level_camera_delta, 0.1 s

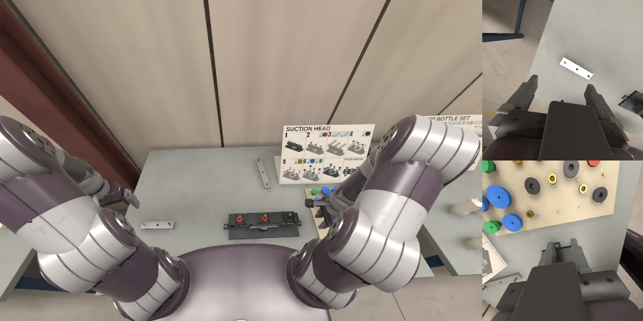R 312 681 245, -2 100 0, 4 0 -100, 32. L -429 596 259, 1 100 0, 94 -1 34, 94. Base. Camera 785, 0 78 63, 100 0 0

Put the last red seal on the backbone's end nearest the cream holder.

R546516472500500498500 L500500500500500500500 B500500500
